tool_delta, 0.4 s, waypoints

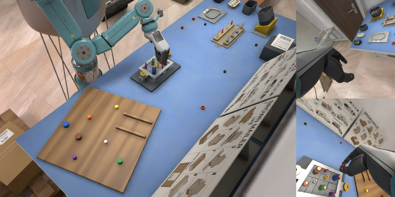R 53 736 805, 0 100 0, 56 1 -83, 0, tips 15 36 124, 16 58 126, 6 44 67. L 103 610 1517, 0 100 0, -95 0 -31, 26, tips 15 -18 124, 15 -75 125, 7 -43 74. Base. Camera 858, 0 78 63, 100 0 0

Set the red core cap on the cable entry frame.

R529479516500500500501t501506498i500495498m500500500 L500500500500500500500 B500500500
